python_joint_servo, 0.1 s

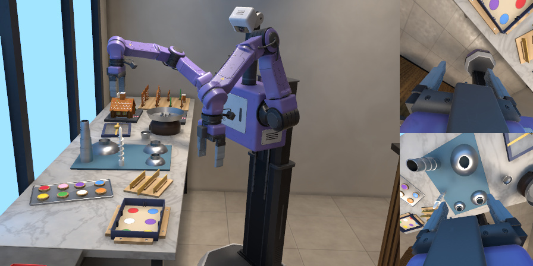R joints 158 61 35 88 74 123 -167, 477 -437 311, 0 0 -100, -66 -75 0, 94. L joints 169 -12 -15 116 35 -68 -4, 432 302 234, 0 0 -100, 0 -100 0, 94. Torso joints 705. Base. Camera 1118 1341 723, -50 -81 -31, -86 52 3
right.servo_j([2.749, 1.071, 0.603, 1.537, 1.284, 2.151, -2.918])
right.gripper.move(0.094)
left.servo_j([2.957, -0.204, -0.270, 2.019, 0.614, -1.191, -0.064])
left.gripper.move(0.094)
torso.move(0.705)
base.move(0.000, 0.000, 0.000)

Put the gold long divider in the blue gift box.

right.servo_j([2.759, 1.075, 0.601, 1.546, 1.279, 2.156, -2.915])
left.servo_j([2.964, -0.204, -0.272, 2.025, 0.614, -1.190, -0.067])
base.move(0.034, -0.001, -0.085)
